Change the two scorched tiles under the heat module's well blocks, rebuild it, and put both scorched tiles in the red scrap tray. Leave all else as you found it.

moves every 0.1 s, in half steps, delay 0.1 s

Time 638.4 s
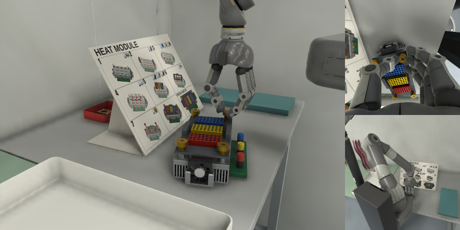C520 R536564436500600500575500434017t500479676i530518678m500520679r470517678e536426366

R498504501500602500500t500502499m500493498
R498500501500564500500
R498498501500520500500m500492497
R498492501500482500500
R498486501500454500500m500492497
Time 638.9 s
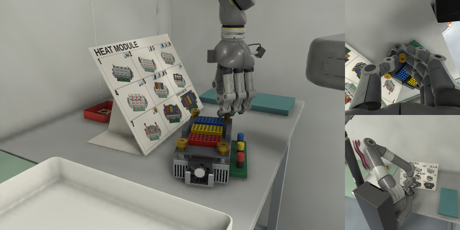C520 R536563436500600500541500409015t500480676i530518678m500518678r470517678e534430361

R498490501500424500500m500493498
R501496502500402500500m500498499
R500500500500392500500t500499500m500504501e524456544
R500500500500390500500m500505502
R500500500500392500500
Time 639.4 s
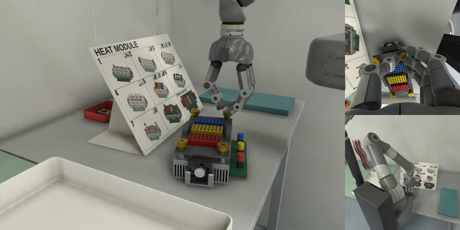C520 R536562436500600500597500476012t500480676i530518678m500515677r470517678e541418371

R500500500500392500500m500502501
R500500500500390500500
R500498500498390501500m500501500
R500498500498392501500
R500500500500392500500
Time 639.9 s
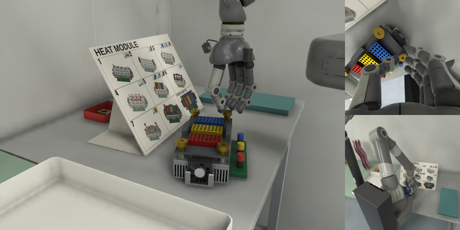C520 R536562436500600500570500572014t500480676i530518678m500517678r470517678e549409386

R502500499500390500500e526482538
R500500500500390500500
R500500500500392500500
R500500500500392500500
R502500499500392500500
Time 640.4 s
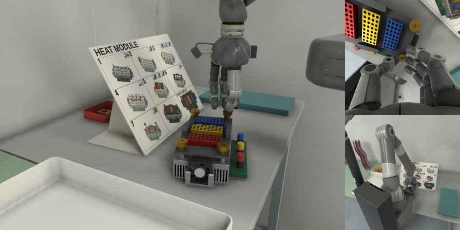C520 R536562436500600500472500596014t500480676i530518678m500517678r470517678e556404397

R500500500500392500500
R500498500500392500500
R500500500499390498500
R500500500499392498500
R500500500498392501500e516496528
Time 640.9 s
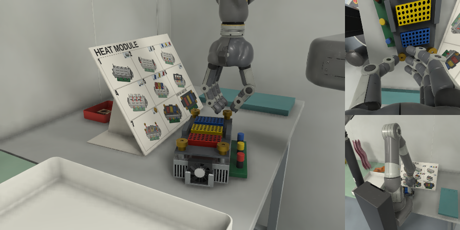C520 R536562436500600500403500524014t500480676i530518678m500517678r470517678e562402407

R501500502498392501500
R503500501500392500500
R500500500500390500500
R500500500500390500500
R500500500500392500500
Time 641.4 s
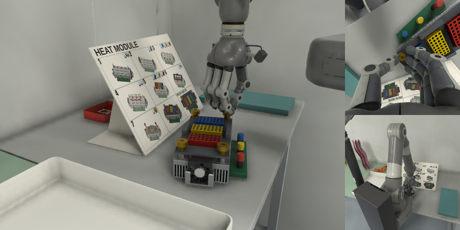C520 R536562436500600500432500427014t500480676i530518678m500517678r470517678e567401414

R500500500500392500500
R500500500500392500500
R500500500500392500500
R500500500500392500500e513500522
R500500500500400500500
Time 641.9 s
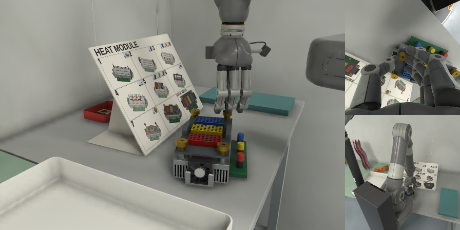C520 R536562436500600500529500404014t500480676i530518678m500517678r470517678e571401421

R500510500500438500500
R500518500500478500500
R500514500
hold
R499510503t500501500m500502502
Rm500502503
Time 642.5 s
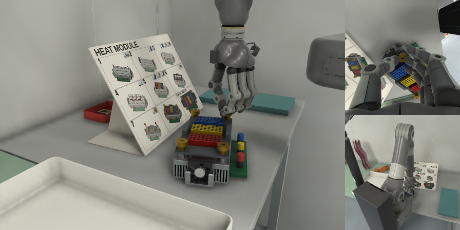C520 R536563436500600500555500417013t500480676i530518678m500516676r470517678e570402424

R499508503500510500500m500503503
R499508503500550500500m500503504
R499510503501594502500
R498510501501614502500m500504504
R498510501500616500500t500501500e469504471
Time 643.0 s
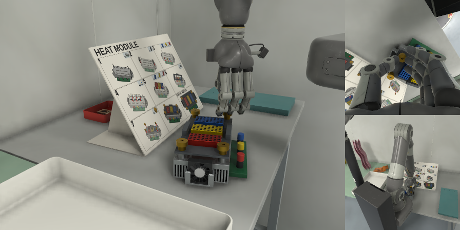C520 R536563436500600499501499400013t500480676i530518678m500515677r470517678e569402421

R499510503502616499500m500505504
R499510503502616499500t500502500m500506504
R499510503502616499500
R499510503500616500500m500507504
R501512502500616500500m500508504
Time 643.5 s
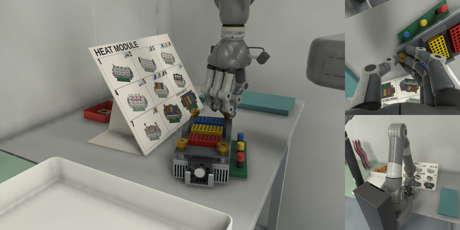C520 R536563436499600499412499452012t500480676i530518678m500515677r470517678e564402413

R501512502501616497500
R500510500501616497500m500509504
R500510500501616497500t500502499e467512465
R500508500500616500500m500505502e468512463
R496506500500616500500m500498499e470512463
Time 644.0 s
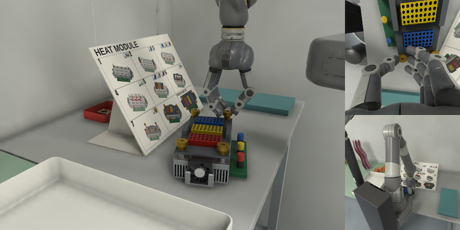C520 R537564436500600500417500555019t500481675i530518678m500524681r470517678e557404404

R496504500500616500500m500495497
R496504502502616499500m500494497
R496504502503618501500
R496504502503616501500m500494498
R496504502502616499500e467522452
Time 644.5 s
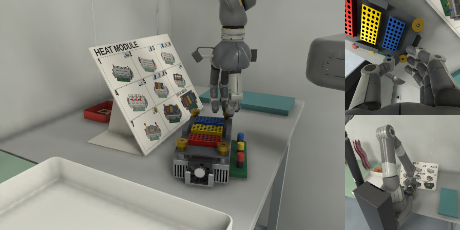C520 R537564436500600499510501599017t500481675i530518678m500521679r470517678e551407394

R496504502500616500500t500500501m500493497
R496504502503616501500m500493497e467528447
R497504504503616501500m500492497
R496504502502616499500m500492497
R498504501502616499500m500492497
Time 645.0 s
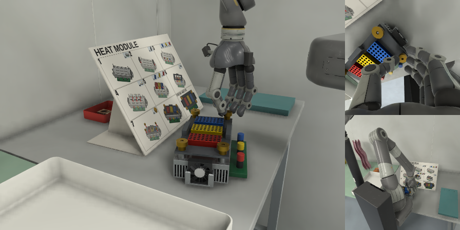C520 R536564436500600499593500538017t500480676i530518678m500520679r470517678e543414380

R499504503502616499500m500491497
R499504503500616500500m500491497
R496506502500614500500m500491497e467552447
R496506502502612499500
R498504501502612499500m500491497
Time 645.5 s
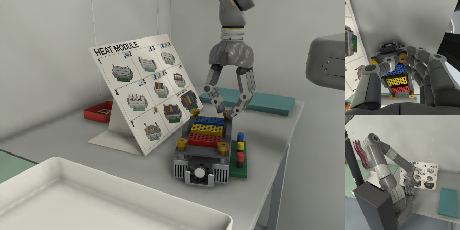C520 R536564436500600500578500437016t500480676i530518678m500519678r470517678e536426366

R499504503500608500500m500490497
R499502503500574500500
R498498501
R499494503500488500500
R499488503501462502500
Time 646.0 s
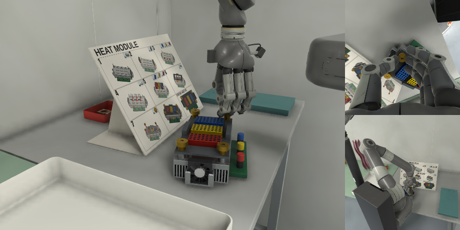C520 R536563436500600500540499408012t500479676i530518678m500515677r470517678e534432360

R497490504501432502500
R499496503500406500500
R498498501500394500500m500504501
R498498501500390500500t500500499m500507502
R500500500500390500500
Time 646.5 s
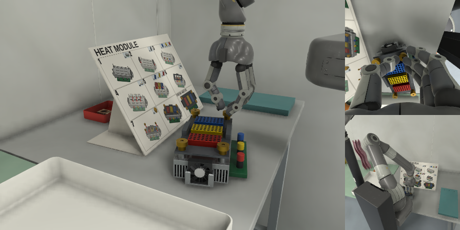C520 R536562436500600500596500471009t500481676i530518678m500513676r470517678e540420370

R500500500500390500500m500504502
R500500500500390500500t500499500
R500500500500392500500
R500500500500392500500
R500498500500392500500
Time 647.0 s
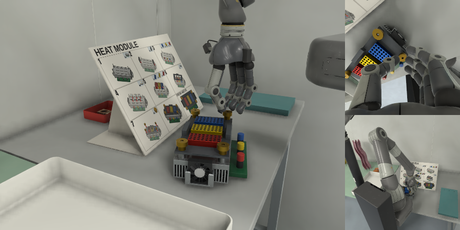C520 R536562436500600500573500569014t500480676i530518678m500517678r470517678e549410385

R502498499498392501500e527478545
R502500499498392501500
R500500500500390500500
R500500500500390500500
R500500500500392500500
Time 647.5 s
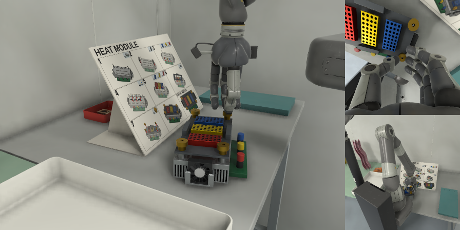C520 R536562436500600500476500597014t500480676i530518678m500517678r470517678e556404397

R500500500500392500500
R500500500500392500500
R500500500500392500500
R501500502500392500500e516496528
R500498500499390498500
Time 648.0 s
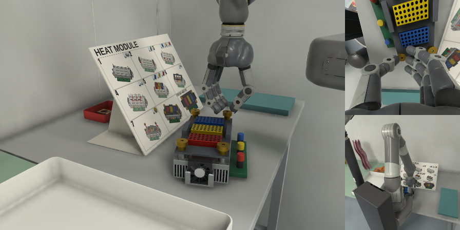C520 R536562436500600500404500528014t500480676i530518678m500517678r470517678e561402406

R500500500499390498500
R500500500500392500500
R500500500498392501500
R502500499498392501500
R500500500500392500500
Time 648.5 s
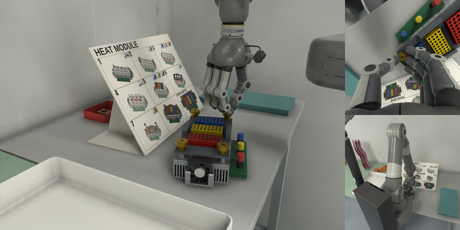C520 R536562436500600500428500430014t500480676i530518678m500517678r470517678e566401414

R500500500500392500500
R500500500500392500500e513500521
R501500502500392500500
R500500500500392500500
R500500500500394500500
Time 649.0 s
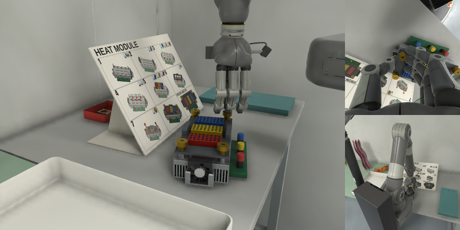C520 R536562436500600500524500403014t500480676i530518678m500517678r470517678e570401421

R500508500500428500500
R500518500500474500500
R500516500500496500500
hold
R499510503m500502502
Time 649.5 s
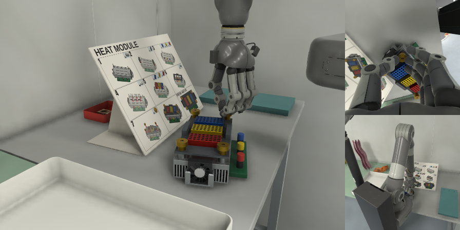C520 R536563436500600500555500416013t500480676i530518678m500516677r470517678e570403424

hold
R499508503500506500500
R499508503500540500500m500503502
R499510503501586502500m500503503
R498510501503610501500e471502470
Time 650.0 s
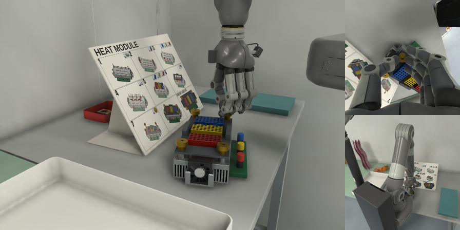C520 R536564436500600499526499404013t500480676i530518678m500516676r470517678e569403423

R498508501502616499500m500504503e469502466
R499508503500618500500t500501501m500504504e472504471
R499510503500616500500m500505504
R499510503502616499500m500505504
R498510501502616499500m500506504
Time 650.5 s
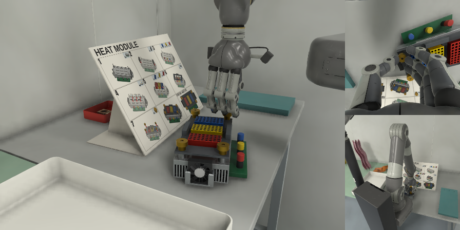C520 R536563436500600499427499431013t500480677i530518678m500516677r470517678e564402414

R498510501502616499500
R501510502502616499500
R499506498500616500500t500501499m500501500
R498506496500616500500m500499499
R497506499500616500500m500498498e473510464
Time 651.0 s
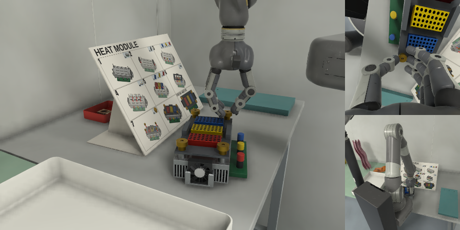C520 R537564436500600500405500532018t500481676i530518678m500522681r470517678e559404407

R495504498500616500500m500496498
R496504500501616502500m500496497
R498504501501618502500m500495498
R498504501500616500500t500501501m500495498e469516457
R496504502502616499500m500494498
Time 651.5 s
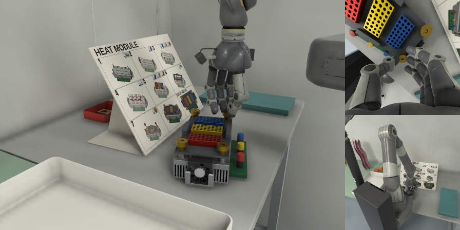C520 R537564436500600499484501599018t500480675i530518678m500521679r470517678e552407396

R496504502503616501500
R498504501503616501500m500493498
R498504501502616499500m500493497
R496504502502616499500m500492497
R496504502501616502500e466536446
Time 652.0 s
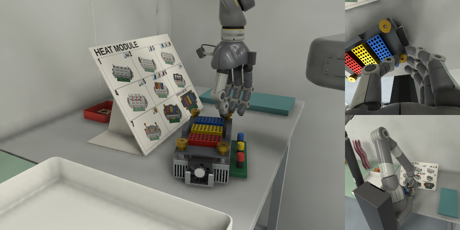C520 R536564436501600499580500560017t500480676i530518678m500520679r470517678e545413383

R499504503501616502500m500491497
R498504501502616499500
R498504501502616499500m500490497
R498504501500616500500
R499504503500614500500m500490497
